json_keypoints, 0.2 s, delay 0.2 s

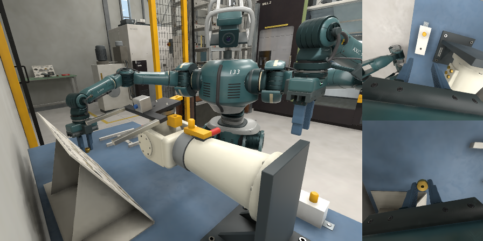R 542 -444 62, 2 0 -100, -100 5 -2, 25. L 446 317 243, 0 -1 -100, 95 -31 0, 44. Base. Camera 969 290 417, -81 -49 -32, -50 86 -4
{"right": {"points": [539.7, -443.8, 181.8, 564.1, -444.8, 62.2, 519.4, -442.6, 61.4]}, "left": {"points": [445.8, 317.4, 362.8, 476.5, 306.6, 242.9, 415.5, 326.6, 242.7]}, "base": [0.0, 0.0, 0.000]}

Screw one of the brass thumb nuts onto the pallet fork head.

{"right": {"points": [475.7, -431.1, 258.8, 486.8, -428.3, 138.9, 467.3, -433.2, 138.7]}, "left": {"points": [445.5, 317.2, 363.1, 476.2, 306.5, 243.2, 415.3, 326.4, 242.9]}}
